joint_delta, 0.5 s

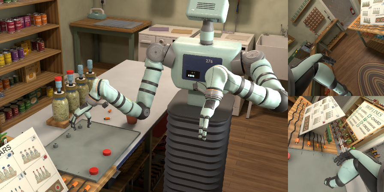R joints 27 5 36 112 20 -120 50, 442 -462 168, 0 -1 -100, 66 -75 1, 50, tips 13 8 105, 18 71 105, 3 70 105. L joints 71 39 -41 98 85 -118 96, 555 109 322, 0 0 -100, -100 0 0, 81, tips 13 10 103, 18 -89 104, 3 -90 105. Torso joints 311. Base. Camera 1640 263 901, -87 -31 -39, -34 94 2

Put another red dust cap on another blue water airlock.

R462591253316546719543501t500500500i500500500m500500500 L500500500500501500500500 B500500500
